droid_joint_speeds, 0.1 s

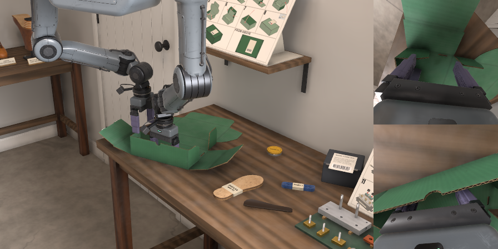R joints -2 5 -50 69 -4 -64 58, 248 -10 15, 0 0 -100, 9 100 0, 84. L joints 1 20 -38 86 -47 -68 -2, 303 124 85, 0 0 -100, 100 6 0, 94. Torso joints 725. Base. Camera -1021 -898 850, 77 48 -42, 53 -85 0

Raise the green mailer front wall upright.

[-0.04, 0.04, 0.01, 0.12, -0.01, -0.07, 0.00, 0.11, 0.03, -0.01, -0.02, -0.05, 0.03, 0.02, -0.02, 0.01, -0.001, 0.000, 0.000, 0.00]
